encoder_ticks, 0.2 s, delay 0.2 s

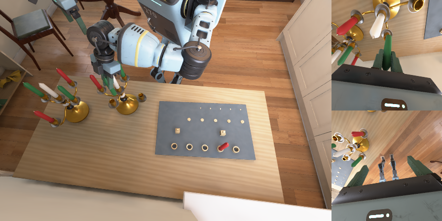R joints 125 21 -71 85 -79 114 -111, 490 -94 403, 0 0 -100, 0 -100 0, 110. L joints 119 35 -83 98 78 -93 -112, 570 171 302, 35 4 -94, -12 99 0, 20. Torso joints 444. Base. Camera 659 614 837, -29 -31 -91, -69 72 -3
3471,2282,1242,3019,1149,3346,787,110,3404,2450,1107,3164,2935,987,776,20,444,0,0,2048

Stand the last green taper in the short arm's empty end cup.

3471,2282,1242,3019,1149,3346,787,110,3397,2449,1104,3166,2927,995,773,15,444,0,0,2048
